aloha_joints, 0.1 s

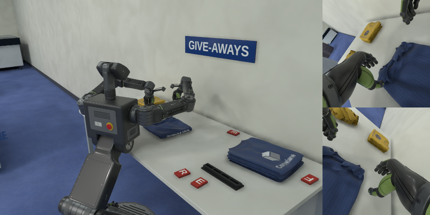R joints 89 28 -72 59 96 -70 -26, 641 -137 165, 1 1 -100, 59 81 2, 57, tips 14 11 125, 21 83 125, 4 83 125, -12 84 122, -28 86 109. L joints 106 8 -96 97 74 -103 119, 477 -4 156, 0 0 -100, -83 -56 1, 57, tips 14 -11 125, 21 -83 125, 4 -83 125, -13 -84 122, -28 -86 109. Torso joints 331. Base. Camera -1119 -968 828, 82 46 -34, 47 -88 -3
[1.853, 0.140, -1.676, 1.689, 1.285, -1.801, 2.074, 0.60, 0.014, -0.011, 0.125, 0.021, -0.083, 0.125, 0.004, -0.083, 0.125, -0.013, -0.084, 0.122, -0.028, -0.086, 0.109, 1.554, 0.495, -1.254, 1.034, 1.667, -1.220, -0.445, 0.60, 0.014, 0.011, 0.125, 0.021, 0.083, 0.125, 0.004, 0.083, 0.125, -0.012, 0.084, 0.122, -0.028, 0.086, 0.109, 0.331, 0.000, 0.000, 0.000]

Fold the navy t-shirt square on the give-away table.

[1.854, 0.141, -1.676, 1.691, 1.286, -1.802, 2.075, 0.60, 0.015, -0.011, 0.125, 0.021, -0.083, 0.125, 0.004, -0.083, 0.125, -0.013, -0.083, 0.122, -0.028, -0.085, 0.109, 1.554, 0.497, -1.254, 1.038, 1.666, -1.218, -0.443, 0.60, 0.015, 0.011, 0.125, 0.021, 0.083, 0.125, 0.004, 0.083, 0.125, -0.012, 0.083, 0.122, -0.028, 0.086, 0.109, 0.331, 0.005, -0.016, 0.090]
